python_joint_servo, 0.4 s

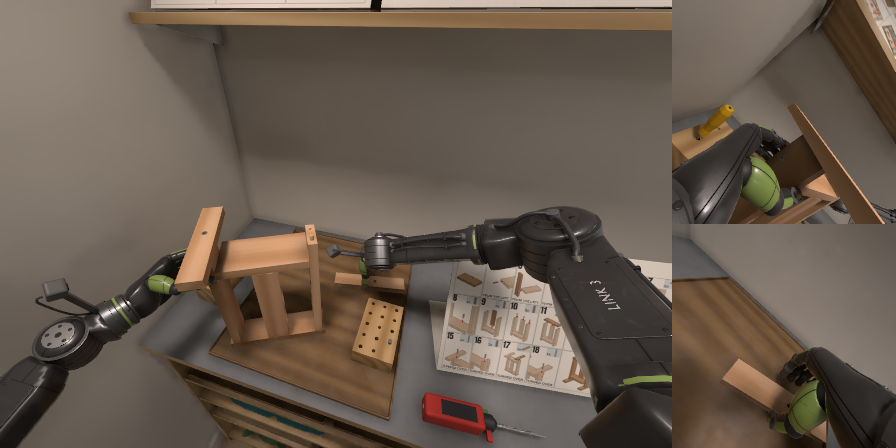R joints 86 34 -117 84 43 -53 97, 601 -215 46, 4 3 -100, 94 -33 2, 50, tips 15 15 124, 21 80 125, 4 80 125, -12 80 122, -27 83 109. L joints 21 46 -26 100 128 -29 14, 514 138 252, -1 -100 0, -100 1 -1, 53, tips 15 -14 124, 22 -82 126, 4 -82 125, -13 -82 121, -27 -77 109. Torso joints 457. Base. Head -13 38. Camera 107 -18 639, 77 -17 -61, -22 -98 0
right.servo_j([1.493, 0.600, -2.044, 1.460, 0.759, -0.922, 1.691])
right.gripper.move(0.050)
right.move_thumb(0.015, 0.015, 0.124)
right.move_index(0.021, 0.080, 0.125)
right.move_middle(0.004, 0.080, 0.125)
right.move_ring(-0.012, 0.080, 0.122)
right.move_little(-0.027, 0.083, 0.109)
left.servo_j([0.366, 0.807, -0.455, 1.737, 2.237, -0.507, 0.239])
left.gripper.move(0.053)
left.move_thumb(0.015, -0.014, 0.124)
left.move_index(0.022, -0.082, 0.126)
left.move_middle(0.004, -0.082, 0.125)
left.move_ring(-0.013, -0.082, 0.121)
left.move_little(-0.027, -0.077, 0.109)
torso.move(0.457)
base.move(0.000, 0.000, 0.000)
head.move(-0.222, 0.659)

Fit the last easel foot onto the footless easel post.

right.servo_j([1.477, 0.591, -2.042, 1.442, 0.750, -0.914, 1.696])
right.gripper.move(0.051)
right.move_thumb(0.015, 0.014, 0.124)
right.move_little(-0.028, 0.083, 0.110)
left.servo_j([0.368, 0.808, -0.458, 1.737, 2.235, -0.506, 0.242])
left.gripper.move(0.038)
left.move_thumb(0.019, -0.066, 0.104)
left.move_index(0.021, -0.052, 0.119)
left.move_middle(0.004, -0.064, 0.121)
left.move_ring(-0.012, -0.074, 0.120)
